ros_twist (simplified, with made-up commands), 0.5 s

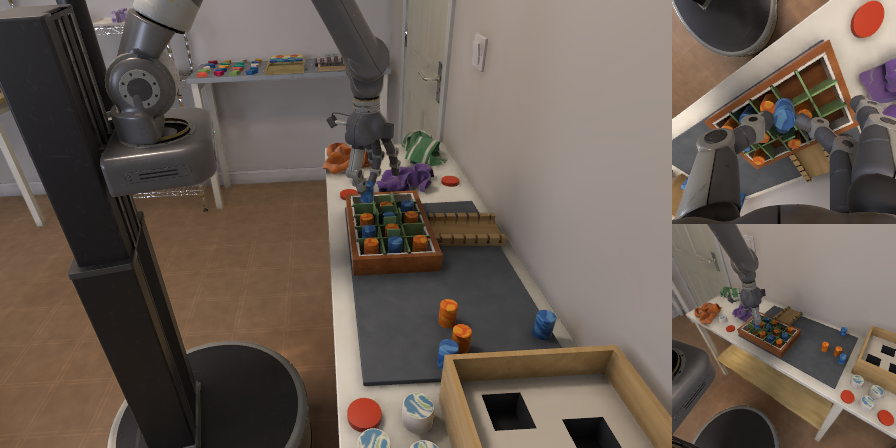R 503 -13 971, 0 -1 -100, 74 67 0, 27, tips 0 -26 176, 30 95 176, 0 25 178, -30 95 176. Camera 198 -930 1453, 20 82 -53, 97 -26 -4

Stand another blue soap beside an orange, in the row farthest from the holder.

twist: {linear: {x: 0.000, y: 0.034, z: -0.011}, angular: {x: 0.00, y: 0.00, z: 0.00}}
gripper: {position: 0.012}
thumb: {thumb_x: 0.000, thumb_y: 0.000, thumb_z: 0.000}
index: {index_x: 0.000, index_y: 0.000, index_z: 0.000}
middle: {middle_x: 0.000, middle_y: 0.000, middle_z: 0.000}
ring: {ring_x: 0.000, ring_y: 0.000, ring_z: 0.000}
